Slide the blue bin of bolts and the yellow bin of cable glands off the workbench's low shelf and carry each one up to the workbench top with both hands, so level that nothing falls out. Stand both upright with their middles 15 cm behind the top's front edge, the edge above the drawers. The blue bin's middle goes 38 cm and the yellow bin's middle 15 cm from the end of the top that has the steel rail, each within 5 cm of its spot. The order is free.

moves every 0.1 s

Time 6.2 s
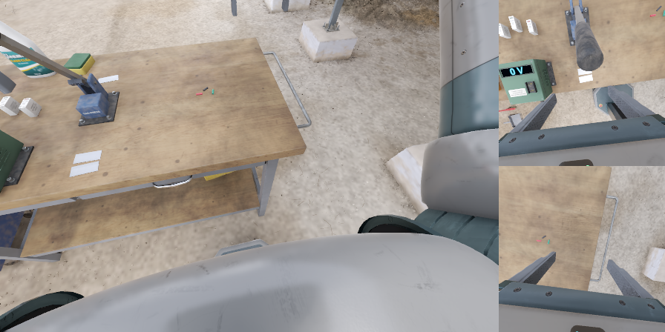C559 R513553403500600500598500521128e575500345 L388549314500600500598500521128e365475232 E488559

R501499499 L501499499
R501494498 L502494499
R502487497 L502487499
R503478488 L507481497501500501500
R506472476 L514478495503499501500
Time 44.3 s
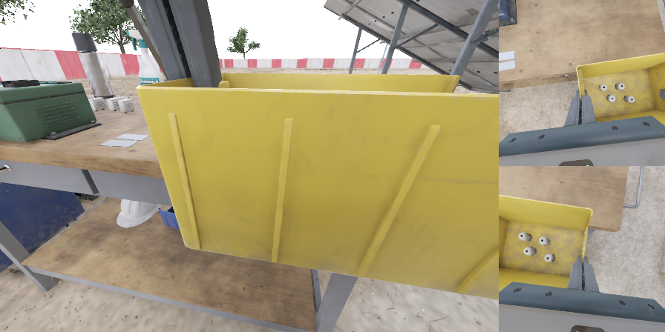C529 R551522278503596527598502481002e628475242 L496513296508594533598498481003e413474301 E511529

R521492527e507509511 L519492529
R527490536500501498500e509511513 L525490538501500502500e523498509
R531488543e510513515 L529489545501501502500e525495505
R534488548e510515517 L532488550e530496507
R536490550e509516518 L534490552e532496506
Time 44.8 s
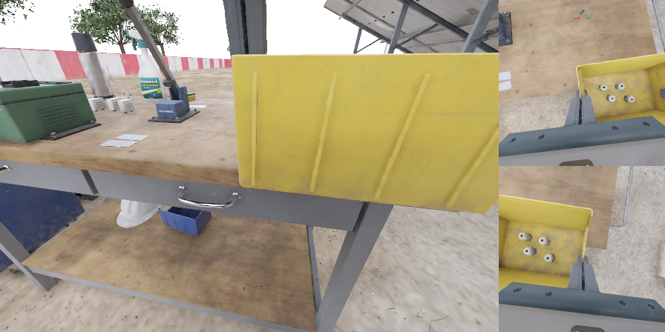C529 R563518295503597526598502481002e633481247 L508509314508594532598498480003e422474304 E511529

R537493552e508516519 L535493554e535496505
R537496553e507516519 L535496554e536499508
R536498553e505515520 L534499554e539504513
R536501553e504514520 L533502554e540508517
R533503551e502511517 L531503551e540509516
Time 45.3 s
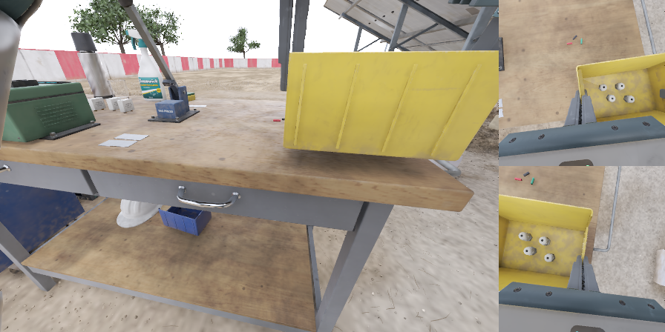C529 R577517316503597526598502481002e637488255 L522508334508595532598498480003e437474309 E511529

R530504546e499504510 L528504546e537510515
R524506536e498502507 L521507537e530509512
R518509526e499503506 L515510527
R511514516 L508514517
R506517509 L503517509
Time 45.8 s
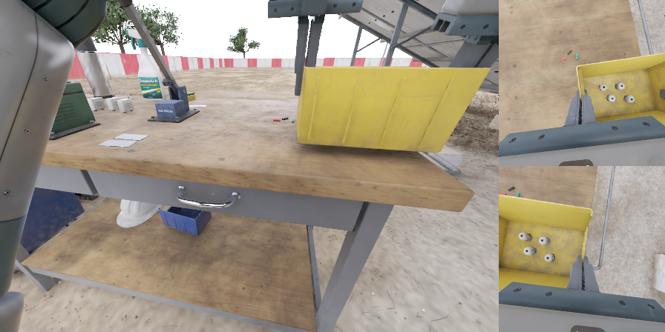C529 R587522331503596526598502481002e638491258 L532513350508594532598498480003e448478314 E511529

R503518503 L500518504
R501516500 L498517501
R500510499 L497511500
hold
R500502500
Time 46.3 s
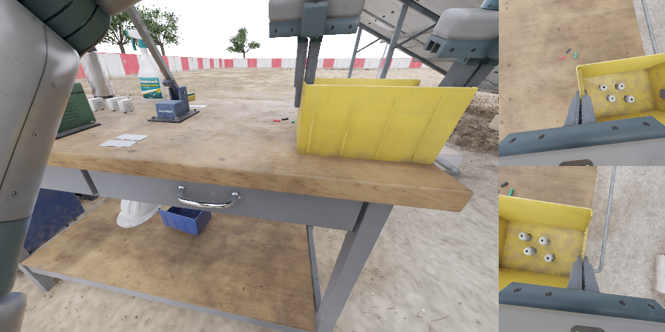C529 R588527332503596527598502480002e641494259 L533518350509594533598498480003e447481317 E511529

R500502500
hold
R500503500499500498522 L497503501500500502521
hold
hold
L499499499501500501500
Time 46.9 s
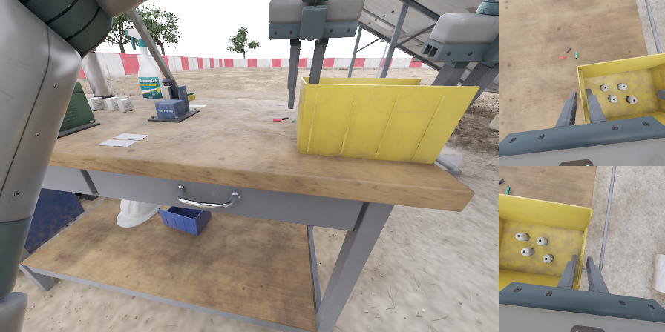C529 R588528332505596526598501480024e640494259 L532519351507594532598500480024e447481317 E511529

R498496498 L499497498
R498490497 L499493497
R498482495 L498488495
R497470491e491486495 L497479492
R496460488 L497471489
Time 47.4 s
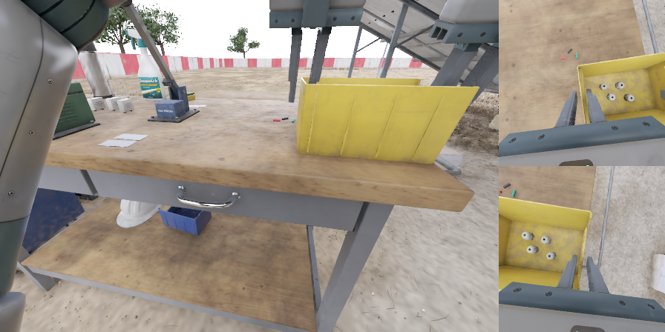C529 R587521330505596526598500481024e639492258 L532515349507594533598500480024e448479315 E511529

R496452486 L497466487
R495449485 L495465486
R493453483500501500500e482479493 L487470485e495488486
R488460481501501500503 L475479484501500500504e480490488
R483474479501502499500 L460494483502500500500e459496493
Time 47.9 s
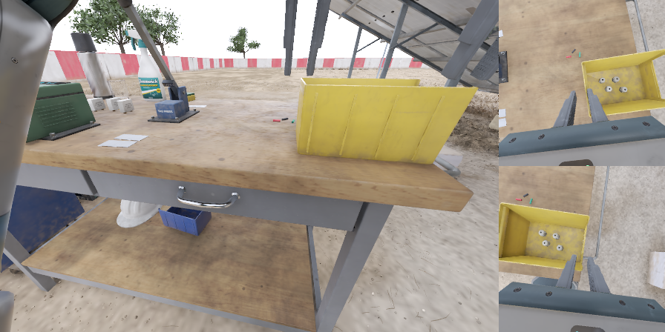C529 R584502323505596527598501480027e632483255 L527502343507594534598500480028e447474309 E511529

R478487478501503499500 L449508482502500499500e444503498
R476499479500503499500 L442518482502500499500e436509499
R476504479500503500506 L440522482502500499506e434513498
R478507478500503500500 L441525482502501500500e436516496
R479509478501504500504 L441526482502501500504
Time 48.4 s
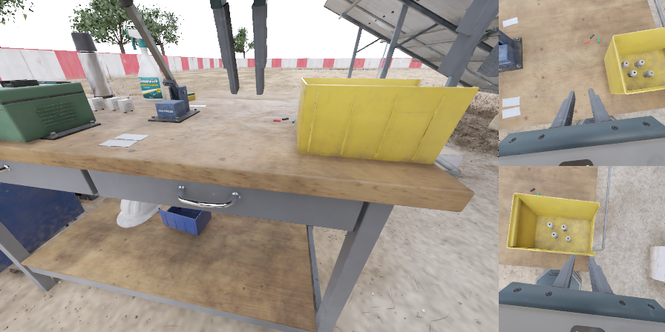C529 R575502314507596527597500475037e629478251 L502511336508592538598500479038e420477308 E511529

R480511477501504500500 L442527481502500500500
R480513477501504500504 L443528480502500500504
R482514476500503500500 L444529480503500500500
R483516475500503500506 L445531480503500500505
R484517475500503500500e501496490 L445532479502500500500
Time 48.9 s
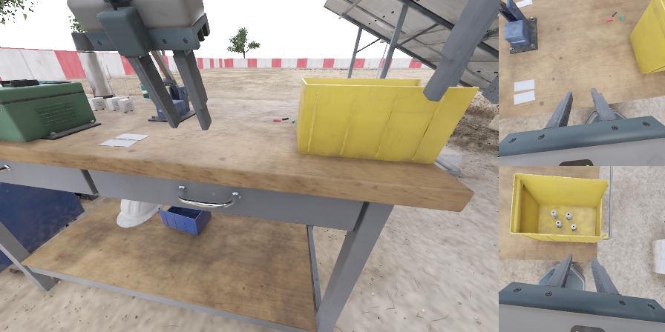C529 R568508306509596528595500470047e629477247 L480522329509590542598500479047e393488304 E511529

R486519474500504500506e501496488 L446532478502500500506
R487520474500504500500e501497488 L447533477502500500500
R488522474501504500504e502498489 L449533477502501500505
R490521475500503500500e502499491 L454532479502501500500
R491519477500503501503e502499492 L459529481502500500500
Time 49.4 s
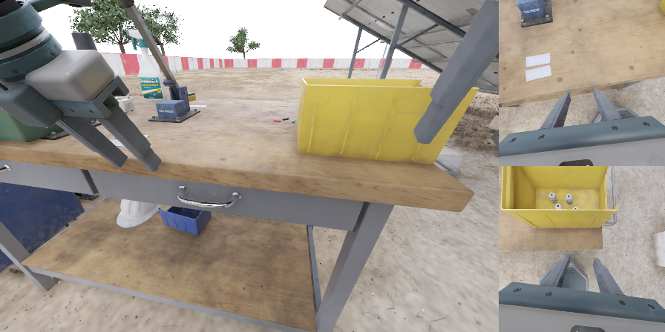C529 R562518294511595528593500464060e629475242 L455538319511588546598500478058e370504294 E511529

R494515482e501499494 L468523484
R496511487500502500500 L477516488501500500500
R498506492500501500500 L487509493
L495504497500500500503
hold
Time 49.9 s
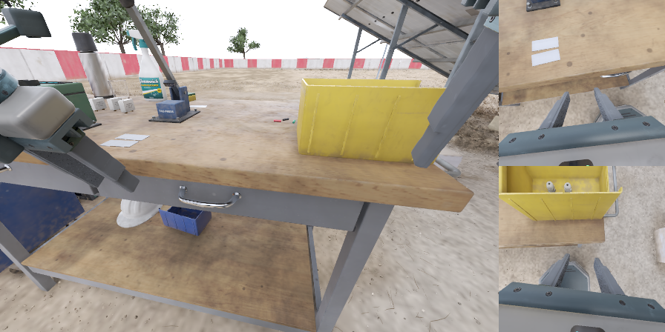C529 R560522290512595528593500462060e629475240 L447545316511587547598499478061e361514289 E511529

R501500499 L501499499
hold
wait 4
L500498499
L500498498
hold
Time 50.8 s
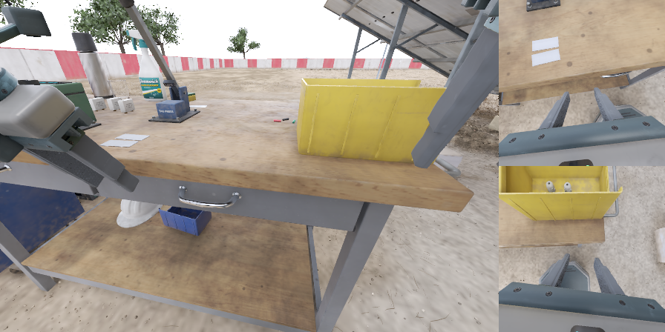C529 R560522290511595528593500462060e629475240 L447544315511588547598500478061e361514289 E511529

hold
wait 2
R500502499 L501501499
R500505499e500506501 L501505499e500504499
R501510499e500512501 L500510499e500510499
R501516499e500518500 L500515499e501516499
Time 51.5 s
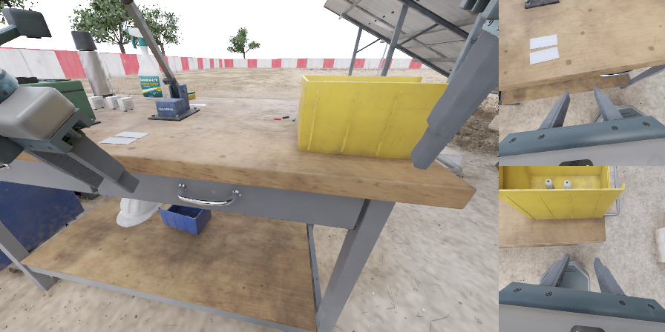C529 R560522290511595528593500462060e629475240 L447545315511588547598500478061e360514288 E511529

R501520499e500522500 L500520500e501521500
R500525499e500525501 L500525500e500524501
R500529499e501526502 L500529499e500527501
R500529499e501526502 L500529499e500526501
R501527499e501526501 L501526499e500525501
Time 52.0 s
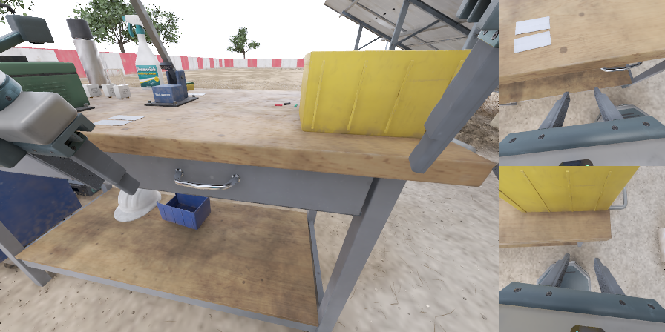C529 R560524290511595528593500463060e630474240 L447546315511588547598500479061e360513288 E511529

R501524499e500525501 L501524499e501524500
R500524499e500525501 L501524499e501524500
R500523499e500525500 L500523499e501524500
R500524499e500525500 L500523499e501525501
R501523499e500525500 L500523499e501525501
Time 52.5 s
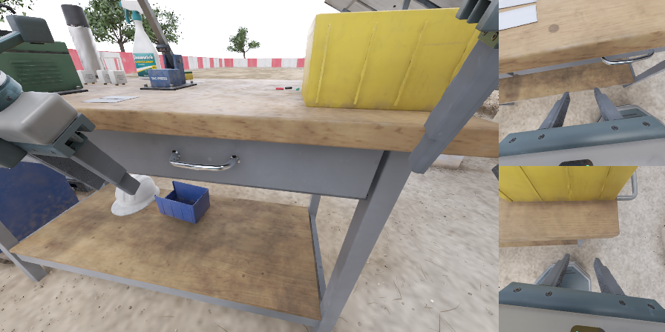C529 R560524290511595528593500463060e630474240 L447546315511588547598500478061e360513288 E511529

R501525499e500526501 L500525499e500525501
R500524499e500525501 L500524499e500525500
R500524499e500525501 L500524499e501524500
R500523499e500525501 L501523499e501524500
R500525499e500526501 L501524499e501525501
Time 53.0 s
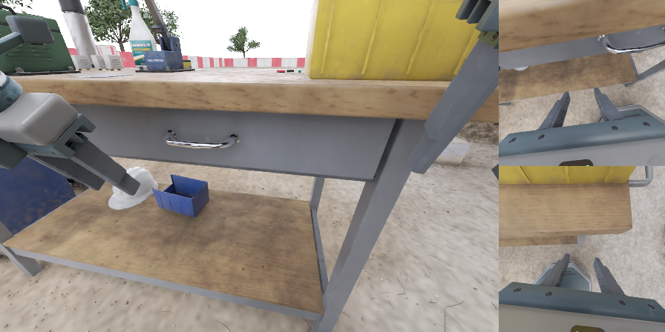C529 R560524290511595528593500462060e630474241 L447546315511588547598500478061e360513288 E511529

R500525499e500526500 L500524499e501525501
R500524499e500525500 L500523499e501525501
R501524499e500525500 L500524499e500525500
R501524499e500525500 L500524499e501524500
R501525499e500526501 L500525499e500525500
